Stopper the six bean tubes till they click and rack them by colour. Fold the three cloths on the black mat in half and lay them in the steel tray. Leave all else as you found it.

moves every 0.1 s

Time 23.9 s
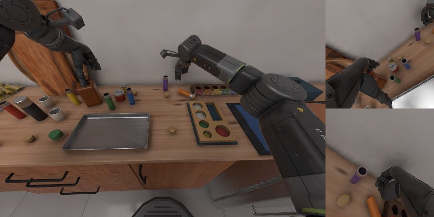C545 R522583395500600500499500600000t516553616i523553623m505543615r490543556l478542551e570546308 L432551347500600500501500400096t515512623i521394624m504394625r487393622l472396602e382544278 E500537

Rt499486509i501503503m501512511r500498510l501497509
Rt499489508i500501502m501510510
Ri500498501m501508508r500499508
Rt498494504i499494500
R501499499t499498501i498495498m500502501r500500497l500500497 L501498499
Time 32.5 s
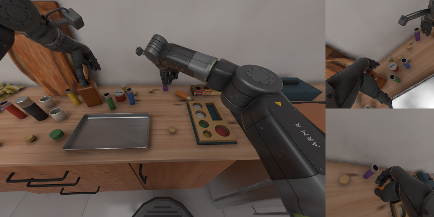C545 R504580380500600500551500586022t516530624i525568626m506567626r490540565l479539559e554541309 L432550347500600500501500400096t515512623i521394624m504394625r487393622l472396602e382544278 E500537

R488488499500490500500i499514500l500500501
R486487499500488500500i499505499r500500501
R485489500500486500500t500498500
R485491500500486500500
R486493500500486501500
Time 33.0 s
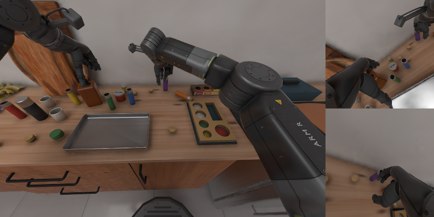C545 R497576381500600499532500595044t515518624i524576625m506576626r490540566l479539559e551539308 L432550347500600500501500400096t515512623i521394624m504394625r487393622l472396602e382544278 E500537

R485494500501486501500
R486497502501486500500
R485500503500486500500
R485503506500485500500
R485505509500485501500
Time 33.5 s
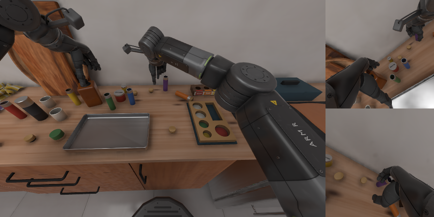C545 R489576383500600500508500600044t515518624i524576625m506576626r490540566l479539559e549539308 L432550347500600500501500400096t515512623i521394624m504394625r487393622l472396602e382544278 E500537

R485507512500485501500
R486509513500485500500
R488511513501486500500
R490512512501487500500
R494514510501489501500
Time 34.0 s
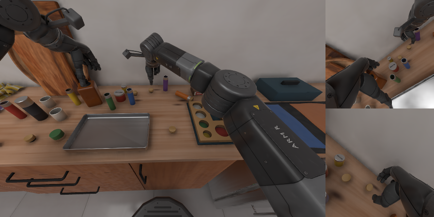C545 R483581389500600500484500599044t515518624i524576625m506576626r490540566l479539559e541543307 L432550347500600500501500400096t515512623i521394624m504394625r487393622l472396602e382544278 E500537

R497516507500491501500
R500520504500493500500
R500522502501494500500
R500523501501496500500
R501520500
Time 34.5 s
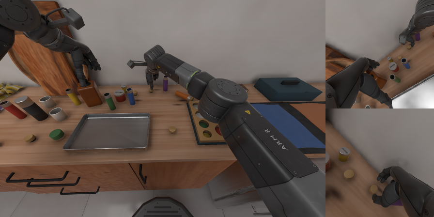C545 R482592392500600500474500597044t515518624i524576625m506576626r490540566l479539559e539549308 L432550347500600500501500400096t515512623i521394624m504394625r487393622l472396602e382544278 E500537

R501517499500499500500
R501514498
R502510498
R502506498
R502503499
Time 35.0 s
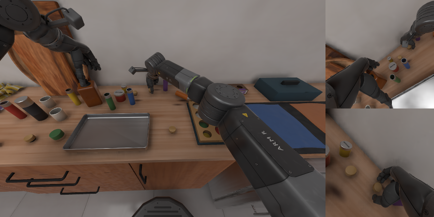C545 R482598392500600500473500596044t515518624i524576625m506576626r490540566l479539559e540553308 L432550347500600500501500400096t515512623i521394624m504394625r487393622l472396602e382544278 E500537

R501500499
hold
hold
hold
Rt500504500i500496500m500495499
Rt500505500m500494499
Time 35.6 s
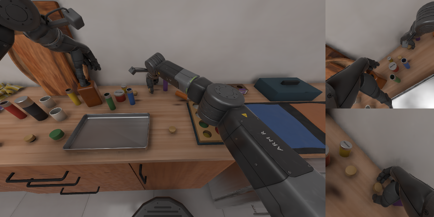C545 R482598392500600500473500596039t515520624i524574625m506574625r490540566l479539559e540553308 L432550347500600500501500400096t515512623i521394624m504394625r487393622l472396602e382544278 E500537

Rt500505500i500496500
Rt500504500i500496500m500496500
Rt500503500i500496500m500496500
Rt500503500i500496500m500496500
Rt500504500i500496500m500496500
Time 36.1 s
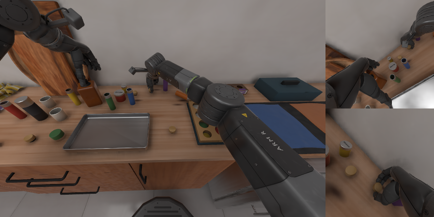C545 R482598392500600500473500596027t515525624i524568625m506567625r490540566l479539559e540553308 L432550347500600500501500400096t515512623i521394624m504394625r487393622l472396602e382544278 E500537

Ri500496500m500496500
Rt500504500i500496500m500496500
Rt500501500i499500500m500499500
Rt500507498i499499499m500498499r500500499l500500499
Rt501513497i499496499m500496498r500500497l500500497
Rt501514496i499494498m500494497
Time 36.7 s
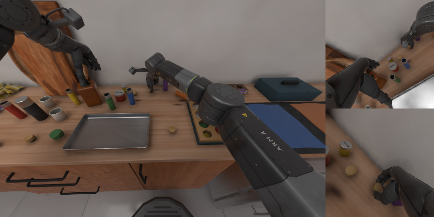C545 R482598392500600500473500596023t516528624i524566625m506565625r490540565l479539558e540553308 L432550347500600500501500400096t515512623i521394624m504394625r487393622l472396602e382544278 E500537

Ri499493498m500493497r500500497l501500497
Rr500500497
Rt500513497r500500497l501501498
Rr500500497l500500498
hold
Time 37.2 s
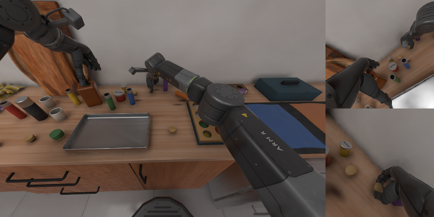C545 R482598392500600500473500596022t515528624i524566625m506565625r490540560l479540554e540553308 L432550347500600500501500400096t515512623i521394624m504394625r487393622l472396602e382544278 E500537

R501495498r500501497l500500498
R501490498
R501482498
R501475499r499501499l500501499
R501471498
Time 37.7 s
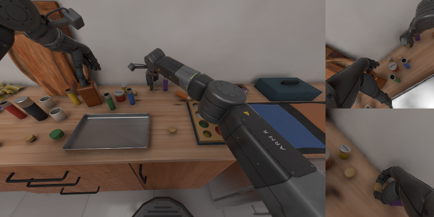C545 R482592392500600500473500596022t515528624i524566625m506564625r490541557l479540552e539550308 L432550347500600500501500400096t515512623i521394624m504394625r487393622l472396602e382544278 E500537

R501469498
R502467498t501513496i499493499r500501499l500501499
R503465499
R506465500
R508466500
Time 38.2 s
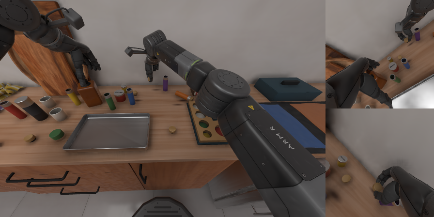C545 R482577392500600500473500596022t515529624i524566625m506565625r490542556l478542551e536542306 L432550347500600500501500400096t515512623i521394624m504394625r487393622l472396602e382544278 E500537

R511471501
R513479501
R517487502500501500500
R522491503
R527493504500502501500
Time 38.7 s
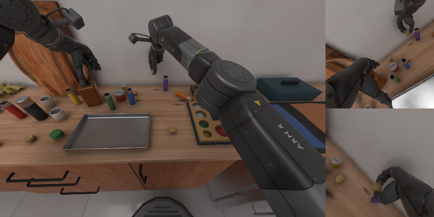C545 R489568394500600500474500597022t515529624i524566625m506565625r490542556l478542551e536537305 L432550347500600500501500400096t515512623i521394624m504394625r487393622l472396602e382544278 E500537

R531495505500503501500
R532496504
R529497504500502500500
R523498503500502500500
R516499501
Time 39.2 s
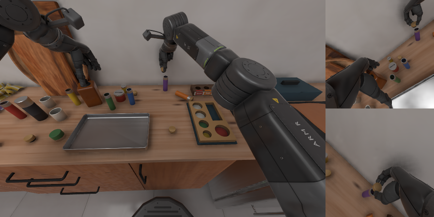C545 R502566397500600500478500598022t515529624i524566625m506565625r490542556l478542551e546537307 L432550347500600500501500400096t515512623i521394624m504394625r487393622l472396602e382544278 E500537

R510499500
hold
hold
hold
hold
R501500498
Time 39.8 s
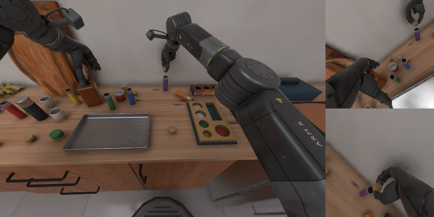C545 R504566397500600500478500598022t515529624i524566625m506565625r490542556l478542551e548537307 L432550347500600500501500400096t515512623i521394624m504394625r487393622l472396602e382544278 E500537

R501502498
R501505498
R501507498
R501507498
R502507498
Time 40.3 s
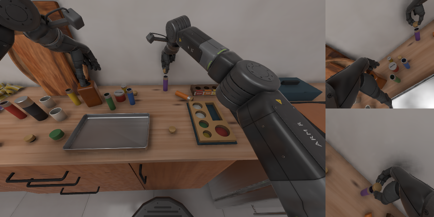C545 R504569397500600500478500598022t515529624i524566625m506565625r490542556l478542551e550538308 L432550347500600500501500400096t515512623i521394624m504394625r487393622l472396602e382544278 E500537

R501507498
R501508498
R501507498t502513497m500494499r500501500
R501507498
R501506498
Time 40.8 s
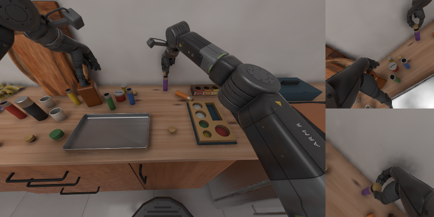C545 R504573397500600500478500598022t515528624i524566625m506564625r490543556l478542551e552540308 L432550347500600500501500400096t515512623i521394624m504394625r487393622l472396602e382544278 E500537

R501506498
R502505498
R502503499
hold
hold
